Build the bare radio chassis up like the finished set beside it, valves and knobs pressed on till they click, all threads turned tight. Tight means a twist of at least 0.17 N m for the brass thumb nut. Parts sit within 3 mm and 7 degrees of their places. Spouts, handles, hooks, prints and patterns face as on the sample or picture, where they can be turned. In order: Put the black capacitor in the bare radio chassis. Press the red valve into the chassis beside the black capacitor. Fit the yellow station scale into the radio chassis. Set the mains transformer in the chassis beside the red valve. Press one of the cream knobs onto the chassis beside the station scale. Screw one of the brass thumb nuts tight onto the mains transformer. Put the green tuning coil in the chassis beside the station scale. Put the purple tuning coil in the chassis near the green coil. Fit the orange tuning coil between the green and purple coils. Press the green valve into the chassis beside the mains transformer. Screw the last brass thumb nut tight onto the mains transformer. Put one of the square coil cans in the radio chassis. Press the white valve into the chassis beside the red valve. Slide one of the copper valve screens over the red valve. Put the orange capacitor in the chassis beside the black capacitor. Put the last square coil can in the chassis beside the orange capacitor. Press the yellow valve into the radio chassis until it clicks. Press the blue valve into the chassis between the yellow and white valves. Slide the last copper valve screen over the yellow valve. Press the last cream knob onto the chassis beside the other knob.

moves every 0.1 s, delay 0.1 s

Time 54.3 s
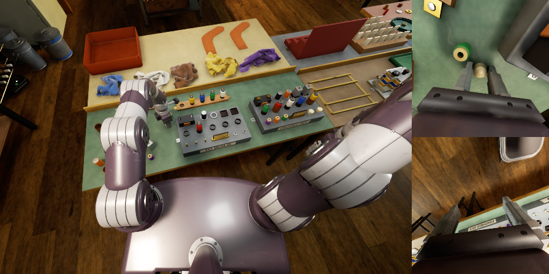C562 R612660313500600500400500500094e580545288 L445714382499600500550500414026e447603339 E500562

hold
L499499499
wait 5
L500489499
L500477499
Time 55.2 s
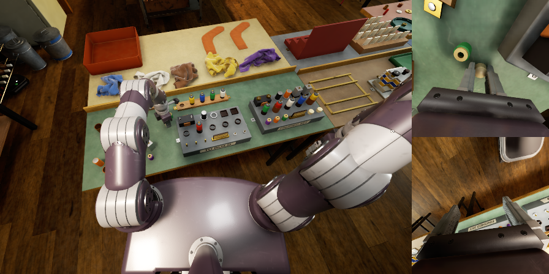C562 R612660313500600500400500500094e580545288 L445713382499600500550500414026e447602338 E500562

L503465499500501500500
L507458498500502500500
L516456495499504500500
L526457492499506499500
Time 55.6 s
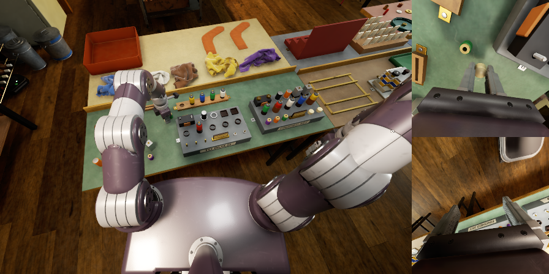C562 R612660313500600500400500500094e580545288 L447698382499600501548501412026e450587335 E500562

L535462490499508499500
L541469489499510500500
L546477488500511500500
L549482487500512499500
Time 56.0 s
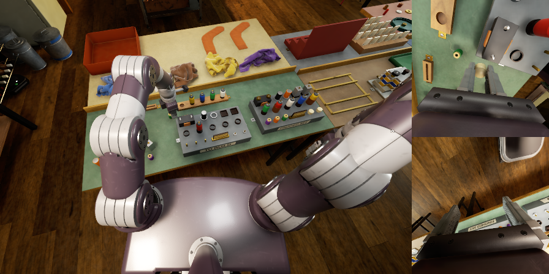C562 R612660313500600500400500500094e580545288 L463683377499600500536501407026e460574330 E500562

L550484487499512499500
L549486487499512499500
L550490486500512499500
L551494486500513499500
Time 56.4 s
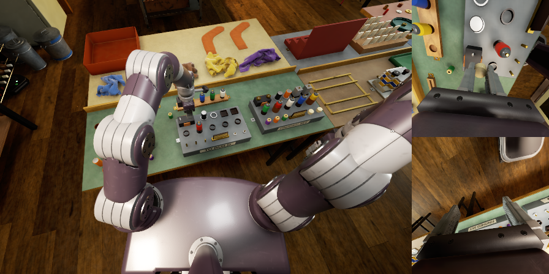C562 R612660313500600500400500500094e580545288 L485677372499600500519500402026e472570325 E500562

L551501486500513500500
L551508486500512500500
L550511486500512499500
L549513486499512499500
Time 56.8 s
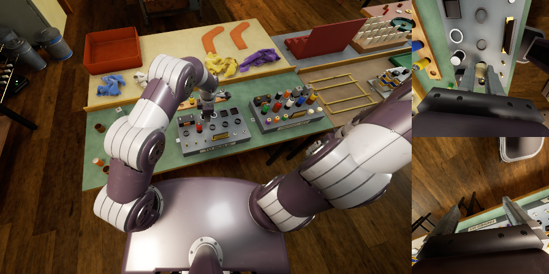C562 R612660313500600500400500500094e580545288 L507678366498600500500500400026e485574322 E500562

L550513486500512499500
L549513486500512499500
L543514487500511499500
L536515489500509499500
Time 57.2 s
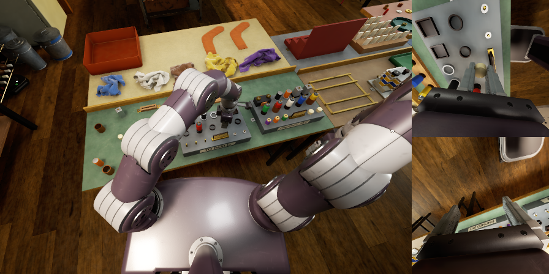C562 R612660313500600500400500500094e580545288 L528684360498600500482499402026e497583319 E500562

L524515493500506499500
L513513496
L505507497501501499500
L501502498501501499500
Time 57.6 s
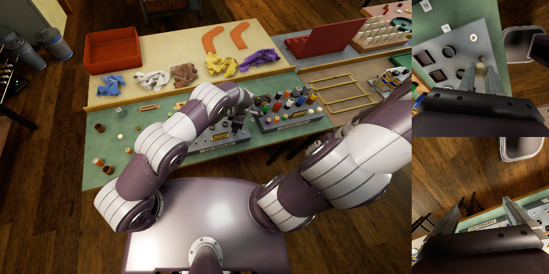C562 R612660313500600500400500500094e580545288 L537690358499600500475499403026e501589318 E500562

hold
hold
L500505499499500500500
L501511498
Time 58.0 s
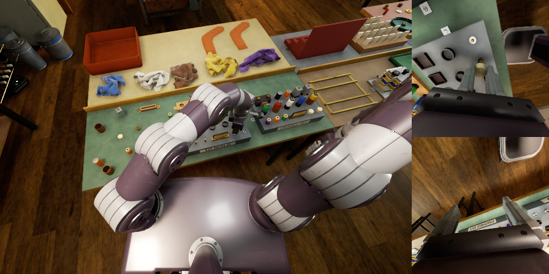C562 R612660313500600500400500500094e580545288 L538690358500600500474500403026e502591319 E500562

L501511499
L500509499
L499507499
L499505498
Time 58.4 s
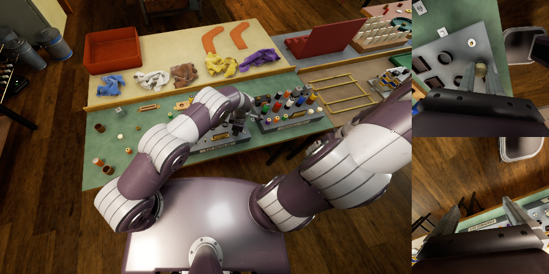C562 R612660313500600500400500500094e580545288 L538695358499600499474499403026e502594319 E500562

L499502499
L499500499
hold
hold
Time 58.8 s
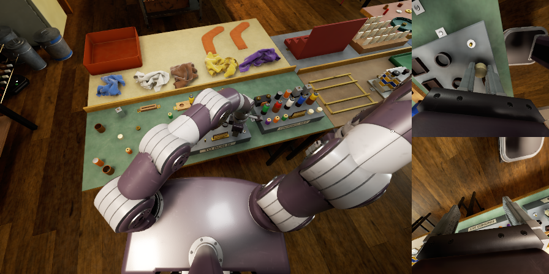C562 R612660313500600500400500500094e580545288 L538697358500600500474499403026e503595319 E500562

L499503499
L499507499
L499509499
L498510499
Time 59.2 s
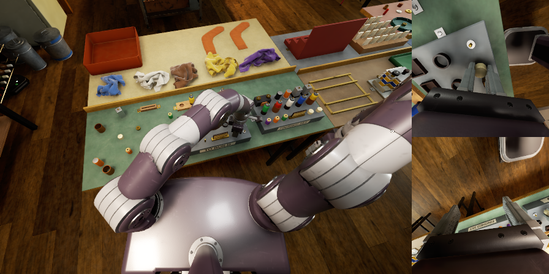C562 R612660313500600500400500500094e580545289 L539698358500600500474500403026e503597320 E500562

L498514498
L498517498
hold
hold
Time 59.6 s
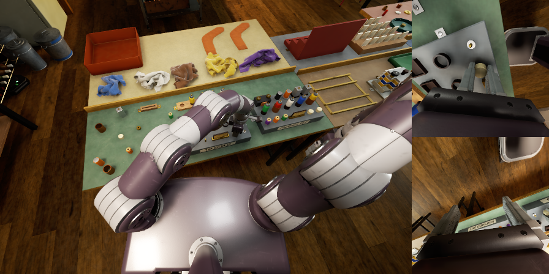C562 R612660313500600500400500500094e581546290 L539698359500600500474500403026e504597321 E500562

hold
L498512499
L498507499
L498503499
L498499499
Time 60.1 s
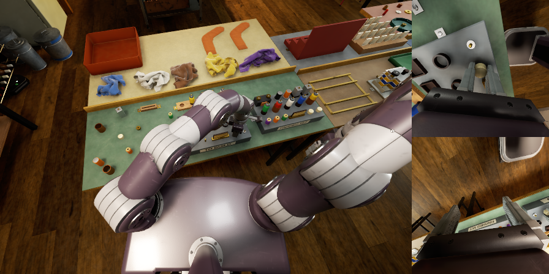C562 R612660313500600500400500500094e580545289 L539698358500600500474500403026e503596320 E500562

L498498499
hold
hold
hold
L499498499499500500512
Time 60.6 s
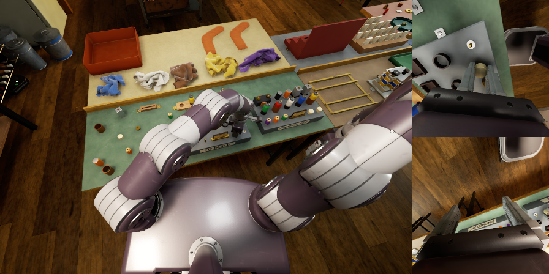C562 R612660313500600500400500500094e579545288 L538698358500600500474500403026e503596319 E500562

hold
hold
hold
hold
L499488499
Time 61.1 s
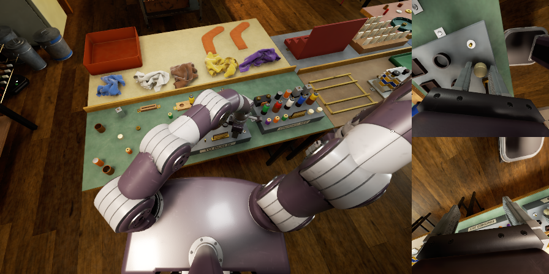C562 R612660313500600500400500500094e580545288 L538698358500600499474499403038e503596320 E500562

L498477499500500500507
L493472499
L487472500500499500500
L477478502500497500500
